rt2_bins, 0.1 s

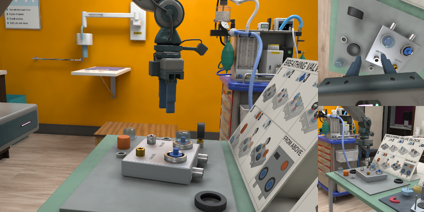R 599 41 139, 1 0 -100, 36 -93 0, 50. Base. Camera 642 -716 290, -8 98 -20, 100 9 3

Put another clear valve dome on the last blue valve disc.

0 115 140 128 128 128 129 130 128 128 128
